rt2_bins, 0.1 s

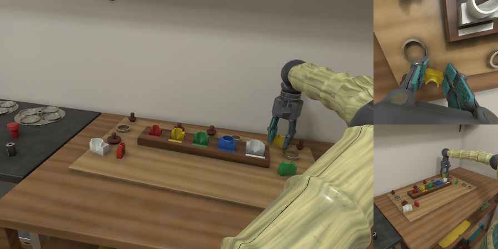R 895 -518 47, -1 0 -100, 50 86 0, 42. Base. Camera 15 -314 461, 90 13 -42, 18 -98 7

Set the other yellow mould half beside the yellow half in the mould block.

0 128 128 132 128 128 128 173 128 128 128
